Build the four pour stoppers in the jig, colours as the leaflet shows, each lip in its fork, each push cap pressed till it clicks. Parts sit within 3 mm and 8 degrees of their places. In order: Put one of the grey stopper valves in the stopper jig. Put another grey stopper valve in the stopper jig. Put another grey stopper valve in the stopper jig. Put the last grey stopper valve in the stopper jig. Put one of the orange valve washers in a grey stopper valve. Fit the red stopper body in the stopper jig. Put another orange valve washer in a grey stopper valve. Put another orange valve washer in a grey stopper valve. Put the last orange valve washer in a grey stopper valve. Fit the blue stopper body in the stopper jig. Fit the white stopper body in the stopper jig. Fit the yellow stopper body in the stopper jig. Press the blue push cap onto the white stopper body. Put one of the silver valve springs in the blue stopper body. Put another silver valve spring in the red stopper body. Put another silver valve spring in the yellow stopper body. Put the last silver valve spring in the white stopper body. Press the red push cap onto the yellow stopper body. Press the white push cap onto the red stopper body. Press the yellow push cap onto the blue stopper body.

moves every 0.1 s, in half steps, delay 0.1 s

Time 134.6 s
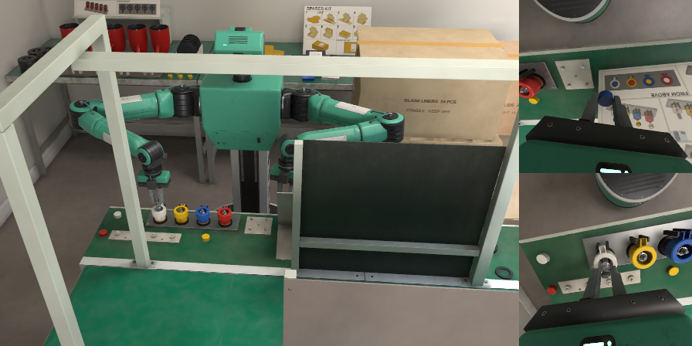C534 R402802647500600500600500491020e329737704 L521795637493598480594500465028e617734664

R502528501
R499522502e503502495
R499514502
hold
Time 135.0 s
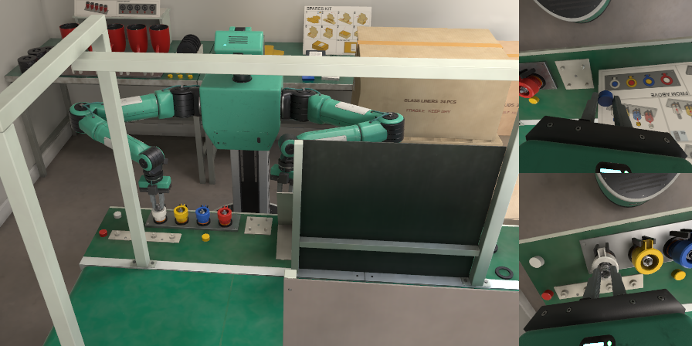C534 R402808647500600500600500491020e329738703 L521795637493598480594500465028e617734664

hold
hold
R501500503500500500512 L487498502
L470498505
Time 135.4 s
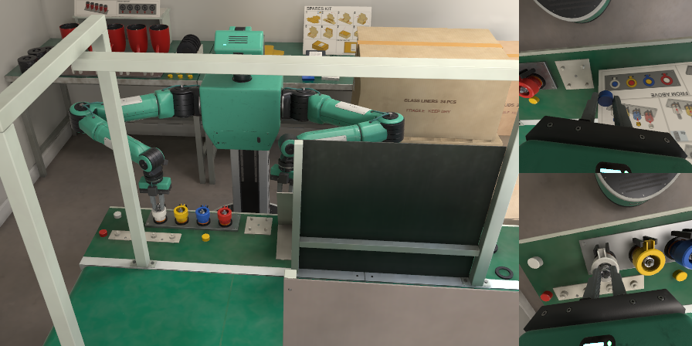C534 R402808647500600500600500491020e329738703 L521795637493598480594500465028e617734664

L443500506
R499496502 L417502508
R499490502 L393504510
R497482501 L380502510e378494423
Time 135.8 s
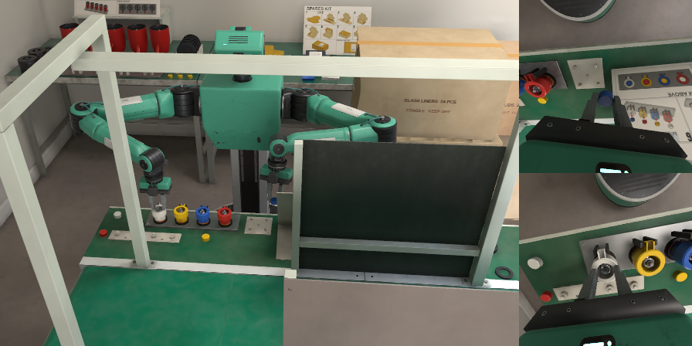C534 R402809648500600500600500491032e329738703 L509795638493598480594500465028e606733654

R486484497 L375502511e369490432
R469492491500500500516 L374502513e369496443
R446498483 L376502512e367504456
R424500476 L375504511e366504466
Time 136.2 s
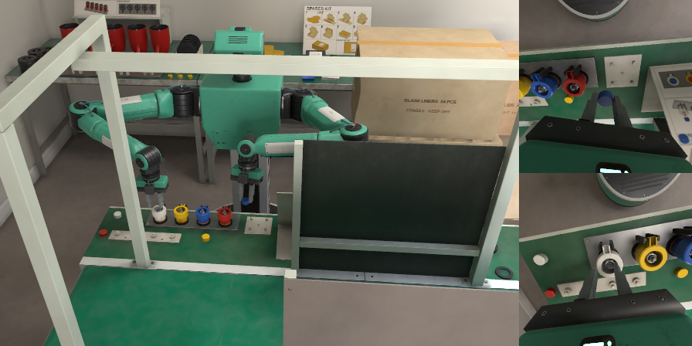C534 R400806647500600500600500491032e328738705 L485796640493598480594499465028e577731638

R413502473 L375504511
R407502472 L375502511
R407502470 L377502510
R409502471 L377502510
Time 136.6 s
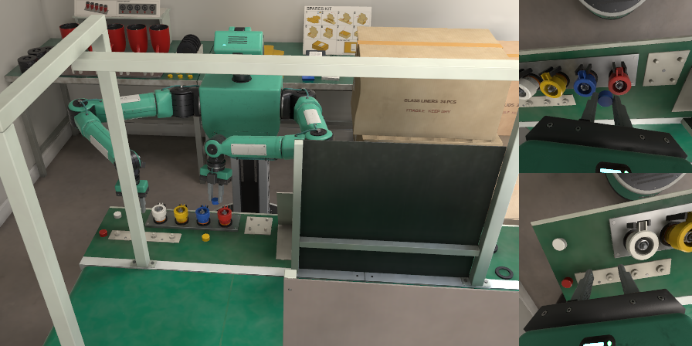C534 R380807640501600500600499491048e325739714 L453797642493598481594499465028e547732633

R413502473e497500510 L378502509
R416504474e499496506 L378502509
R428506478 L384504510
R444506482 L394504508
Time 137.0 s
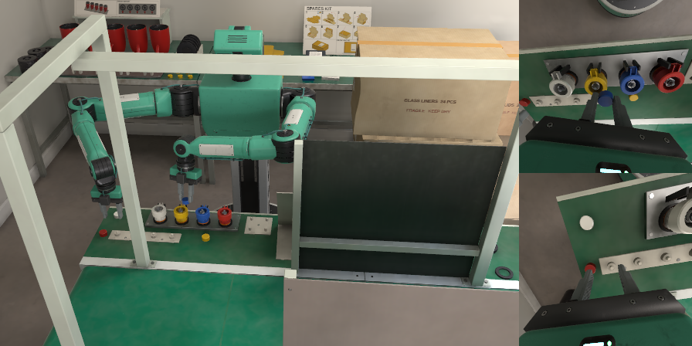C534 R360808633501600500600499491048e324739718 L425798644493598481594500465028e520734636

R466508487 L411500506
R485512494 L432502505
R494510499 L456504502
R499506502 L475506500
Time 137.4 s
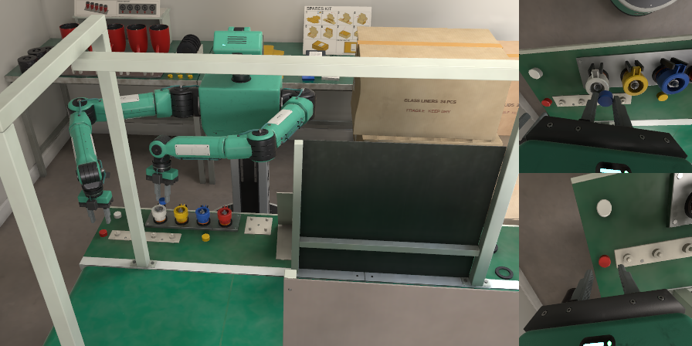C534 R351811630501600500600499491048e324740718 L405800646493598481594500465028e501736642

R504502502 L489508499
R504500502 L497508501
L502504501
L504502502
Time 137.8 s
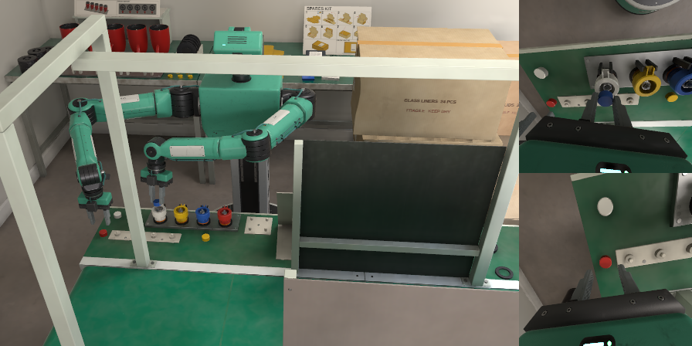C534 R351812630500600500600500491048e324741718 L401801646493598480594500465028e497738644

hold
hold
hold
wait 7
R502512501 L504506502492500503500
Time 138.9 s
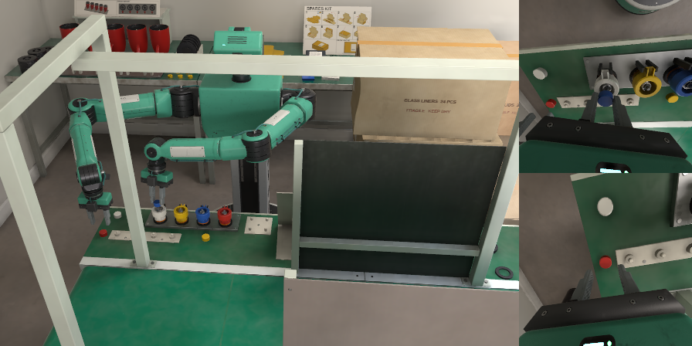C534 R351812630500600500600500491048e324741718 L401802646493598480594500465028e497738644

R502528501 L504514505484500505500
R502540501 L504518505486500506500
R502544501 L504518502
R502536501 L502516501
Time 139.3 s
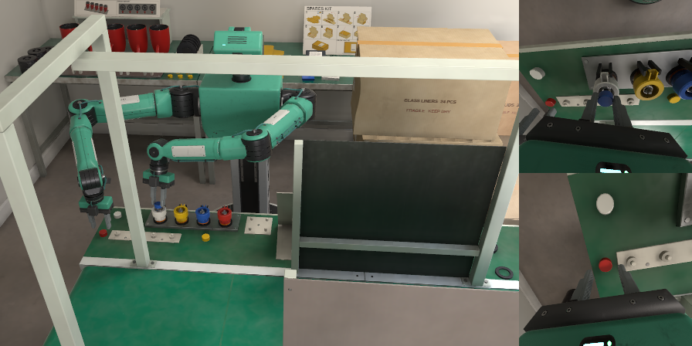C534 R351818630500600500600500491048e324742717 L402805647490596472594500465028e498737644

R502522501501500503460 L504516502
R502506501499500502460 L503514504
R502500501500500500460 L504516502
R501500503500500500490
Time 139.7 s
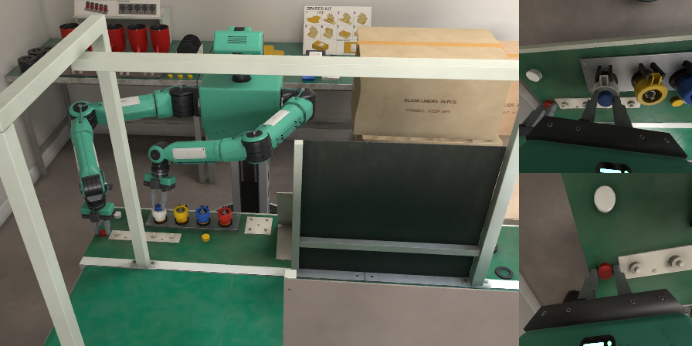C534 R351824630500600500600500491028e324744715 L402808647489595472594500465028e498739644

R502500501500500500490
R500498500500500500490 L502506501
L502498501
R502498501 L502498501500500500500
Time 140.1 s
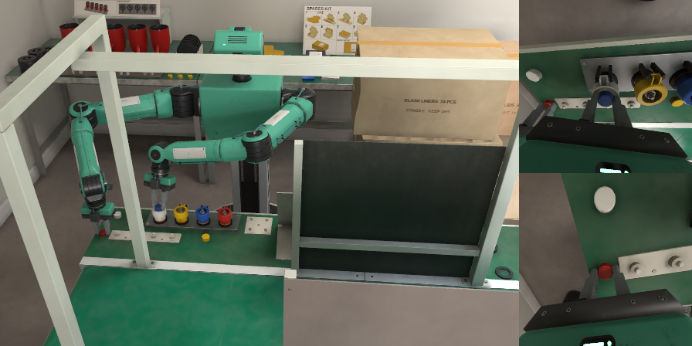C534 R351824630500600500600500491028e324744715 L402808647489595472594500465028e497739644

hold
hold
L502498501500500500512
hold
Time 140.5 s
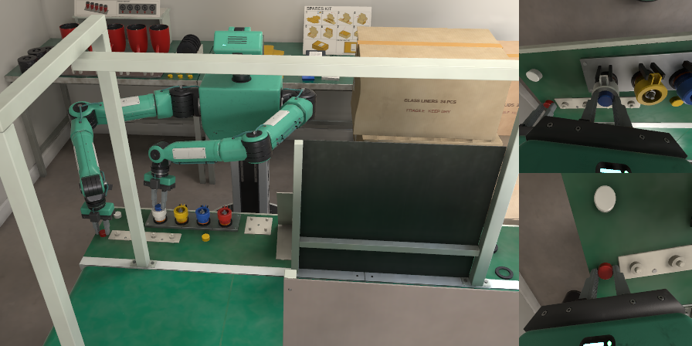C534 R351824630500600500600500491028e324744715 L402808647489595472594500465028e498739644

hold
hold
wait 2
R502492501 L504492502
R502480501 L504482502
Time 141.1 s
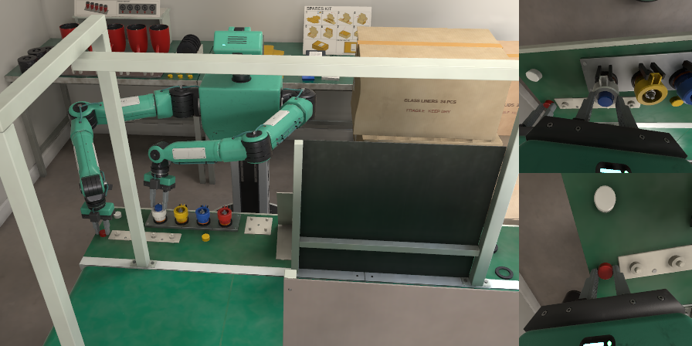C534 R351824630500600500600500491028e324744716 L402808647490595472594500465040e498739644

R505458503 L515476501
R513434505 L536476501
R537424508e501480498 L564478498
R565434514e503478495 L593486494503500499500
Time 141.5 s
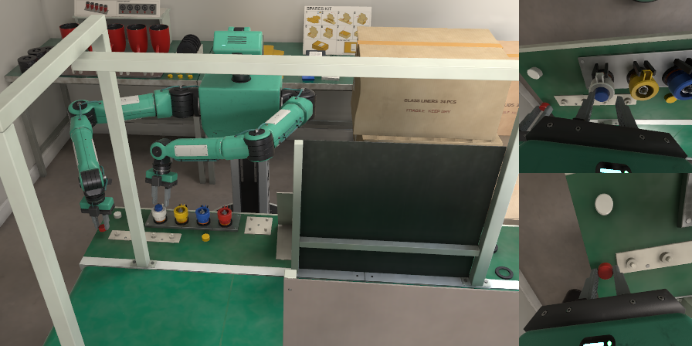C534 R352816630500600500600500491028e324742717 L405804647490595472594500465040e501736642

R594452520e506482485 L614492494506500497500
R611472524 L623496494509500496500
R619482526 L624494495511500497500
R624488526 L628498497512500495500
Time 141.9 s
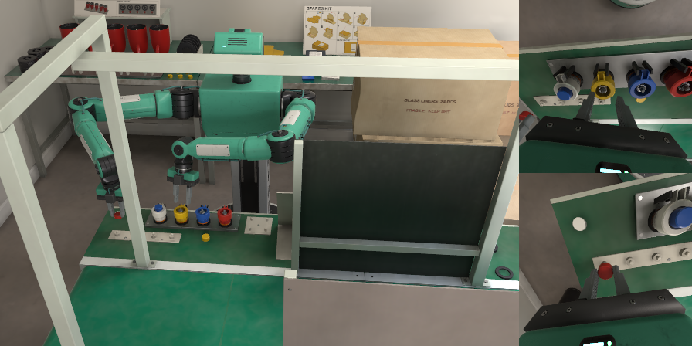C534 R370805634499600500600501491028e325738714 L428802645491596475594500465040e522734635

R624490526 L628498497512500495500
R624488526 L628498497512500495500
R619490526e534486430 L629498495512500495500e621496507
R610490523e535484433 L629498495512500495500
